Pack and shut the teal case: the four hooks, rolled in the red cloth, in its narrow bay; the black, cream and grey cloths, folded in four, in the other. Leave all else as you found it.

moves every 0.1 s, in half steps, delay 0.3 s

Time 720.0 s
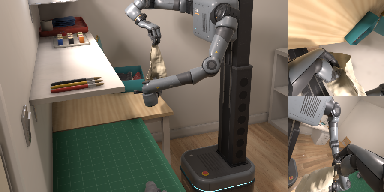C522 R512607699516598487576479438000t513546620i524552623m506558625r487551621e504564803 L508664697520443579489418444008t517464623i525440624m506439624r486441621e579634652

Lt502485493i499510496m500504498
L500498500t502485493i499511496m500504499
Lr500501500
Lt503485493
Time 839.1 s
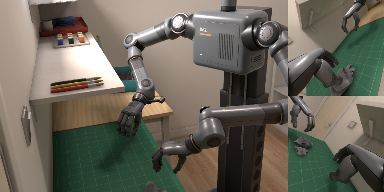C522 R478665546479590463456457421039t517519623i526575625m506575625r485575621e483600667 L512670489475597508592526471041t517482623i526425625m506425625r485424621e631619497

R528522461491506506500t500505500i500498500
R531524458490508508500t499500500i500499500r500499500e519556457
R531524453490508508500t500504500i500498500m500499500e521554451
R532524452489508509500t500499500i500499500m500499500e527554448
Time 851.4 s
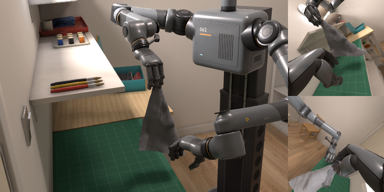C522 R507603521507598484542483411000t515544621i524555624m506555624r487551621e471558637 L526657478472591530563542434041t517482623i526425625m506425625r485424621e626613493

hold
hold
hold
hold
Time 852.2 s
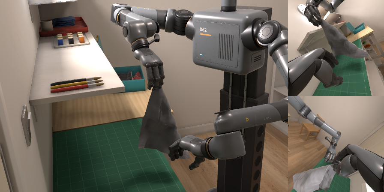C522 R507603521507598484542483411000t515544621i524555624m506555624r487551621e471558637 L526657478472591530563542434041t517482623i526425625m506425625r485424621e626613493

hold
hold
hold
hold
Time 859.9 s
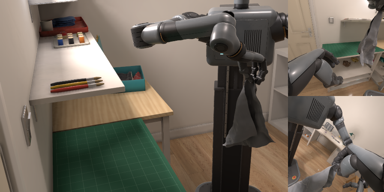C522 R594604521519598508590479538000t513545620i524553623m506556624r487551621e496570565 L626654477467578553592514536041t517482623i526425625m506425625r485424621e689608539

L494500498 B494499522
R496500499 B497500511
R494498498 L496500499 B497500502
B491500499
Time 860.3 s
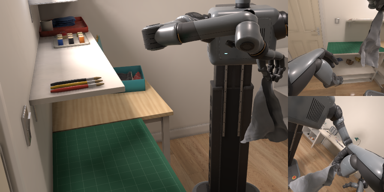C522 R608604525518598510584480549000t513545620i524553623m506556624r487551621e507570554 L646654485461578549587514548041t517482623i526425625m506425625r485424621e701608556

R497500501 B482500499
R502498508 L501496506 B472500499
B463500499
B456500499
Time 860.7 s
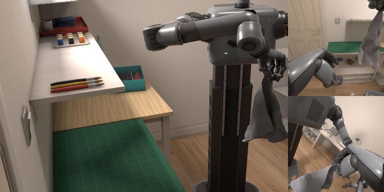C522 R609604526518598511584479550000t513545620i524553623m506556624r487551621e508570555 L647655488460578549586514548041t517482623i526425625m506425625r485424621e702608560

B450500500
B444500500
B439500500
B435500499
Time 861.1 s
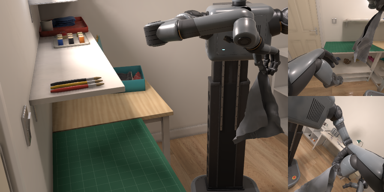C522 R610604545518598511584479550000t513545620i524553623m506556624r487551621e509570570 L648654506460578548586514548041t517482623i526425625m506425625r485424621e703608575

B433500499
B432500500
B433500500
B435500500
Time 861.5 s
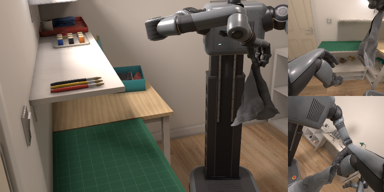C522 R611604572518598511584479550000t513545620i524553623m506556624r487551621e511570597 L649654533460578549586514548041t517482623i526425625m506425625r485424621e704608602

B437500500
B441500500
B446500500
B452500500
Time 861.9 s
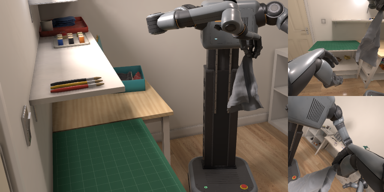C522 R613604602518598511584479550000t513545620i524553623m506556624r487551621e512570627 L651654563461578548586514548041t517482623i526425625m506425625r485424621e706608631

B459500500
B468500500
B477500499
B485500499
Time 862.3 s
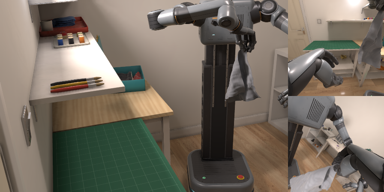C522 R614603626518598510584480550000t513545620i524553623m506556624r487551621e514570651 L652654586460578548586514548041t517482623i526425625m506425625r485424621e707608656

hold
B499500496
B500500490
B500500480
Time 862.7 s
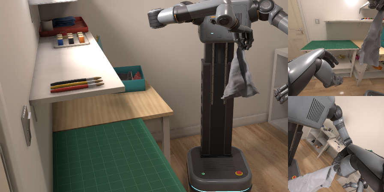C522 R614603635518598510584480550000t513545620i524553623m506556624r487551621e514570663 L652654595461578548587514548041t517482623i526425625m506425625r485424621e708608667

L496498502500502500500 B499500471
R495498504 B498500463
B497500457
B497500450
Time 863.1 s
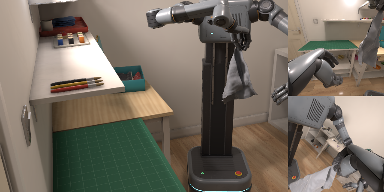C522 R610604634518598510586479547000t513545620i524553623m506556624r487551621e512570666 L646654593463578550589514544041t517482623i526425625m506425625r485424621e706608664

L500500500 B497500444
B497500438
B497500433
R496500502 L497498501 B497500428
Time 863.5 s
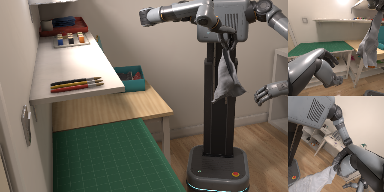C522 R595604637519598507592479534000t514545620i524553623m506556624r487551621e503570681 L625654591470578555594514531041t517482623i526425625m506425625r485424621e695608654

B496500424
L499500502 B496500421
R501498503500502500500r500499500 B496500419
B496500417
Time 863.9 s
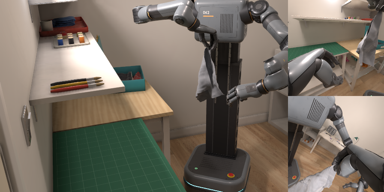C522 R574604644520598503597479514000t514545620i524553624m506556624r487551621e493570705 L594654593482578560598514511041t517482623i526425625m506425625r485424621e676608640

B496500417
Ri499488495 B496500417
B496500419
B496500421
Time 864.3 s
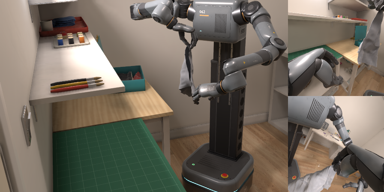C522 R551604659521598498597479489000t514545621i524553624m506556624r487551621e488570738 L558654604498578563598514486041t517482623i526425625m506425625r485424621e649608630

Rt505517492 B496500424
B496500428
R503500499 B496500433
B497500438
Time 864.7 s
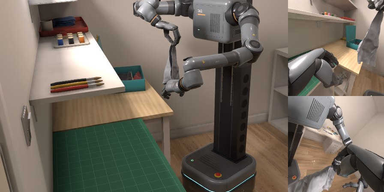C522 R533604678520598493592479466000t514544621i524554624m506555624r487550621e492570770 L527654623513578561592514463041t517482623i526425625m506425625r485424621e621608626

B497500443
L501500498 B497500450
B498500457
R501498498 B498500465
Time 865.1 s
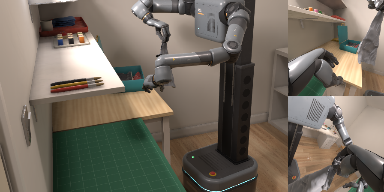C522 R523604696518598489583479448000t515544621i524554624m506555624r487550621e501570796 L505654645525578557582514445041t517482623i526425625m506425625r485424621e597608628

L502500497 B498500472
R502500497 B499500480
R502500497500498500500 B500500488
L501500498
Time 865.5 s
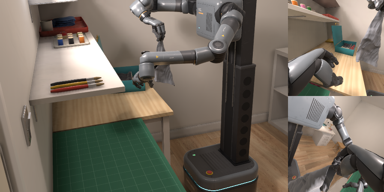C522 R518604709516598487576479438000t515544621i524554624m506555624r487550621e510570812 L494654660532578554575514435041t517482623i526425625m506425625r485424621e582608632

hold
hold
hold
hold
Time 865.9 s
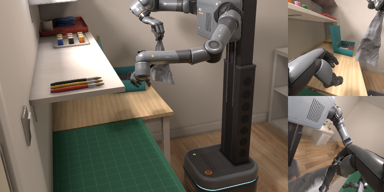C522 R517604712516598486574479436000t515544621i524554624m506555624r487550621e513570816 L492654663534578553573514433041t517482623i526425625m506425625r485424621e578608634

hold
hold
hold
hold
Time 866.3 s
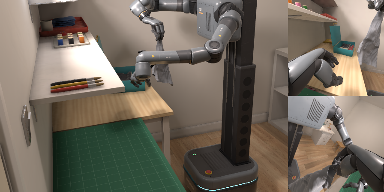C522 R517604712516598487574479436000t515544621i524554624m506555624r487550621e512570816 L492654663534578553573514433041t517482623i526425625m506425625r485424621e578608634

hold
hold
hold
hold
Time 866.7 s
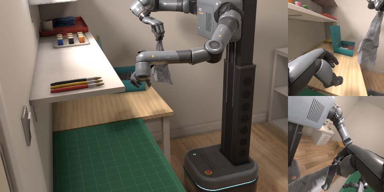C522 R517604711516598487574479437000t515544621i524554624m506555624r487550621e512570816 L492654663534578553573514433041t517482623i526425625m506425625r485424621e578608633

hold
hold
hold
hold
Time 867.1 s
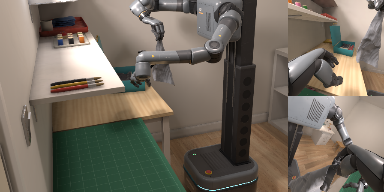C522 R517604711516598487574479437000t515544621i524554624m506555624r487550621e512570816 L492654663534578553573514433041t517482623i526425625m506425625r485424621e578608633

hold
hold
hold
hold
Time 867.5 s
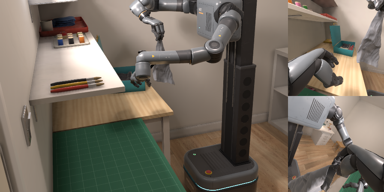C522 R517604711516598487574479436000t515544621i524554624m506555624r487550621e512570816 L492654663534578553573514433041t517482623i526425625m506425625r485424621e578608634

hold
hold
hold
hold
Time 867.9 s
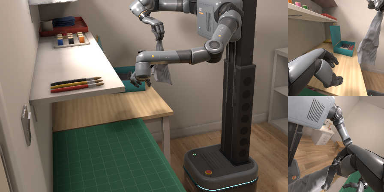C522 R517604711516598487574479436000t515544621i524554624m506555624r487550621e512570816 L492654663534578553573514433041t517482623i526425625m506425625r485424621e578608634

hold
hold
hold
hold
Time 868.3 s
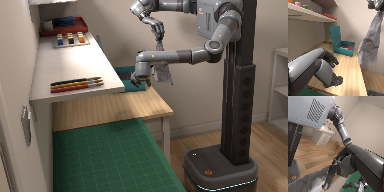C522 R517604711516598487574479436000t515544621i524554624m506555624r487550621e512570816 L492654663534578553573514433041t517482623i526425625m506425625r485424621e578608634

hold
hold
hold
hold
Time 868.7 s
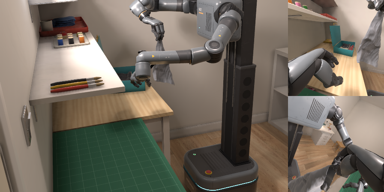C522 R517604711516598487574479436000t515544621i524554624m506555624r487550621e512570816 L492654663534578553573514433041t517482623i526425625m506425625r485424621e578608634

L502502501502496494500
L502504501503494488500
L503508502506492484500i500501500
L504508505506490480500
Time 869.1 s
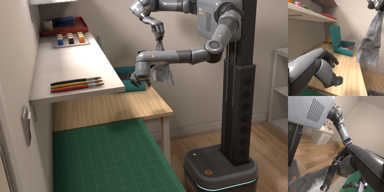C522 R517604711516598487574479436000t515544621i524554624m506555624r487550621e512570816 L492654663534578553573514433041t517482623i526425625m506425625r485424621e578608634

L506510506507488476500
L506510506508486474500m500501500r500501500
L504512508509484472500t500499500
L506512509510484471500
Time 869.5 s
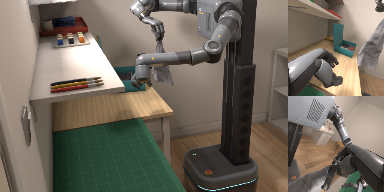C522 R517604711516598487574479436000t515544621i524554624m506555624r487550621e512570816 L493656664540570559579506439040t517482623i526425625m506425625r485424621e577608634

L506512509510484471500
L507512507509484468500
L509512508509484468500
L509512511510484471500
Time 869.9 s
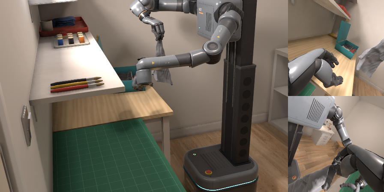C522 R517604711516598487574479436000t515544621i524554624m506555624r487550621e512570816 L495658666547556569585492449039t517481623i526426625m506426625r485425621e577610636

L508512513509484472500
L508510513509484472500
L509508511509486472500e508502496
L508506510508488474500r500501500
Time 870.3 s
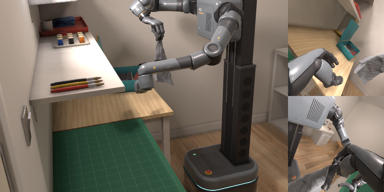C522 R517604711516598487574479436000t515544621i524554624m506555624r487550621e512570816 L496660668548539579587475458039t517481623i526426625m506426625r485425621e578612636

L507506512508490477500t500499500i500501500
L508506513512492479500t500501500i500501500
L509506516512494479500t500496500i500502500m500502500
L507506519512494479500t500499500i500501500m500501500
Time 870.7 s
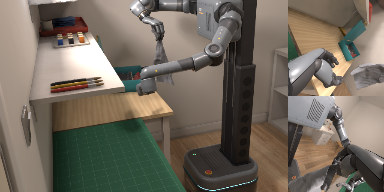C522 R517604711516598487574479436000t515544621i524554624m506555624r487550621e512570816 L498661671546523586585460465039t517481623i526426625m506426625r485426621e580613636

L508506520513494477500t500497500i500502500m500501500
L510506521514494478500t500501500i500501500r500501500
L510506521512494479500i500499500
L510504521511494481500t499500500i500499500
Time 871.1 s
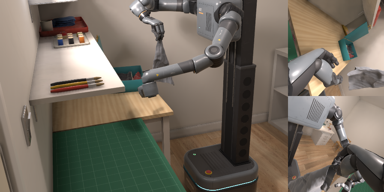C522 R517604711516598487574479436000t515544621i524554624m506555624r487550621e512570816 L499662675544507589579450465036t517479623i526427625m506427625r485426621e580615637

L508502520509494482500
L508504520509494482500t500501500
L507504519510494485500t500499500i500501500
L506504516509496487500r500501500
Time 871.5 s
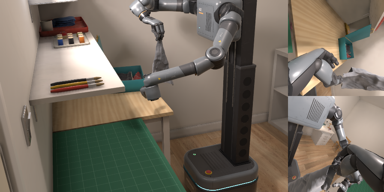C522 R517604711516598487574479436000t515544621i524554624m506555624r487550621e512570816 L501663680540492591572441463036t517479623i526427625m506427625r485427621e582617638

L506502513507498490500m500501500
L505500511504498493500
L503500507501498496500
hold
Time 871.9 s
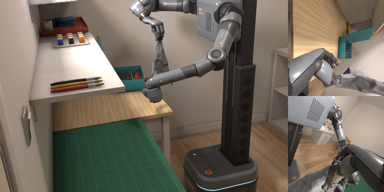C522 R517604711516598487574479436000t515544621i524554624m506555624r487550621e512570816 L503663684535481592566436461035t517479623i526428625m506427625r485427621e584620639

L501500498500500500500
hold
hold
hold
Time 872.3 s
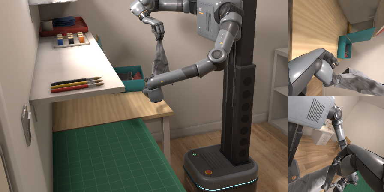C522 R517604712516598487574479436000t515544621i524554624m506555624r487550621e512570816 L503663685534480592565434461034t517478623i526428625m506428625r485428621e585620639

hold
hold
hold
hold
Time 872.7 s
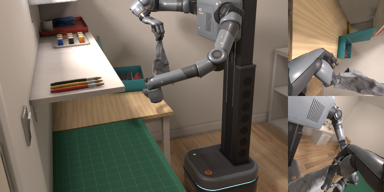C522 R517604711516598487574479436000t515544621i524554624m506555624r487550621e512570816 L503663685534479592565435461034t517478623i526428625m506428625r485428621e585620639

hold
L501498506
L503498509t500499500i500501500m500501500r500501500
L508498513t500497500i500502500
L511496517t500499500m500501500r500501500e511496491
L511494517t500498500m500501500
L509494516t501494499i500504499m500503499r500501500
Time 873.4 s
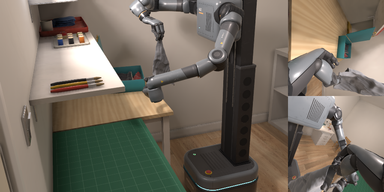C522 R517604711516598487574479436000t515544621i524554624m506555624r487550621e512570816 L503663686534479592565435461034t517478623i526428625m506428625r485428621e585620638

L509496518t500499500i500501500m500501500
L509494518t500496500i500503500m500502500r500502500
L508496513t500502501i500499501m500500501r500501500
L506498509i500499500
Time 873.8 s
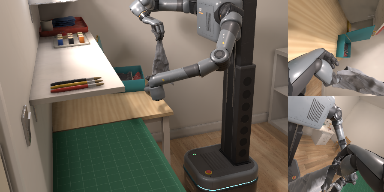C522 R517604711516598487574479436000t515544621i524554624m506555624r487550621e512570816 L505662689534479592565435461029t517475623i526431624m506430624r485429621e588620637

Lt500502500
hold
hold
hold
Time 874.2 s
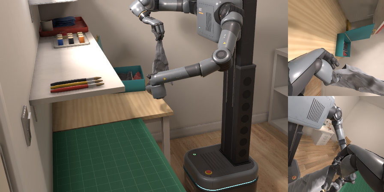C522 R517604712516598487574479436000t515544621i524554624m506555624r487550621e512570816 L507661692534479592565435461027t517474624i525432625m506431625r485431621e590620636

Lt500498500i500502500m500502499r500502500
L502498501t500497500i500501500
Lt500491498i500504499m500503499r500502500
Lt500499500i500501500m500501500
Lt500495499i500503500m500502500r500503500
L501500498t500502501i500500501
Lt500500501m500501500r500504500
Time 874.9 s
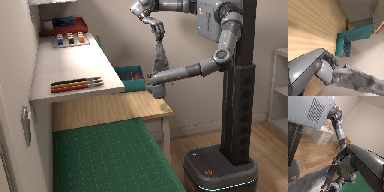C522 R517604711516598487574479436000t515544621i524554624m506555624r487550621e512570816 L507661693534479592565435461023t517472623i525433624m506433624r486432621e590620636

L503500499t501492498i500504499m500503499
L503500499t500497500i500505500m500504500r500504500
L504500498t500498500i500505500
Lt499500502i500503501m500503501r500505500
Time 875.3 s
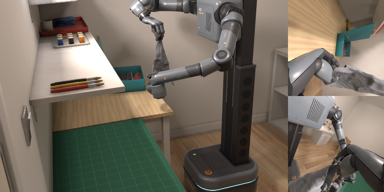C522 R517604711516598487574479436000t515544621i524554624m506555624r487550621e512570816 L507661692534479592565435461020t517470623i525434625m506435624r486436621e591620636

Lt500498501i500504500m500504501
L503500499t500499500i500502500m500501500r500504500
Lt501491497i499507498m500504499r501506500
Lt501490497i499507498
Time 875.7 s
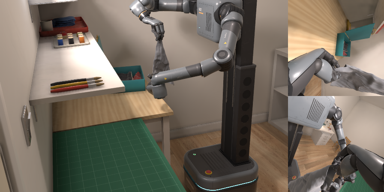C522 R517604711516598487574479436000t515544621i524554624m506555624r487550621e512570816 L508661692534479592565435461011t517466624i525440625m506439625r486441621e591620636

Lt501489497i499507498m500504499
Lt501485494i499509496m500504498
Lt502480491i499513495m500506498r500501500
Lt503480491m500505498
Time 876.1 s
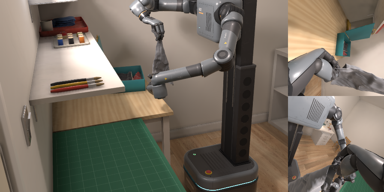C522 R517604711516598487574479436000t515544621i524554624m506555624r487550621e512570816 L508661692534479592565435461000t517460622i524445624m506443624r487447621e591620635

hold
Li499514494m500504498r500501500
Lt504482492
hold
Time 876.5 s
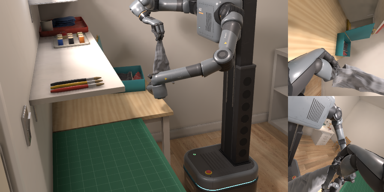C522 R517604711516598487574479436000t515544621i524554624m506555624r487550621e512570816 L508661692534479592565435461000t516456621i524445624m506446623r487448621e591620635

Li499515494r500501500
Lm500505498
Lt504482492
hold
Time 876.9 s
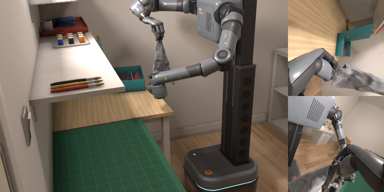C522 R517604711516598487574479436000t515544621i524554624m506555624r487550621e512570816 L508661692534479592565435461000t516456621i524444624m506446623r487449621e591620635

Lt504481492
hold
Lr500501500
Li499516494m500505498
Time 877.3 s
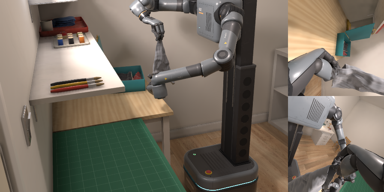C522 R517604711516598487574479436000t515544621i524554624m506555624r487550621e512570816 L508661692534479592565435461000t516456621i524444625m506446623r487450621e591620635

Lt504481491
hold
Li499516493m500506497r500501500
hold
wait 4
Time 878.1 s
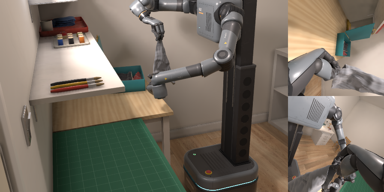C522 R517604711516598487574479436000t515544621i524554624m506555624r487550621e512570816 L508661692534479592565435461000t515456621i524445625m506446623r487451621e591620635

R501500498500502500500 L499498497498502503500
L498496492497502508500
R502502497500504500500 L498496489495504511500
R506504494500506500500 L498496489494504513500
R506504494502506501500 L496494485493504517500
R504504493502506501500 L495492482491506521500
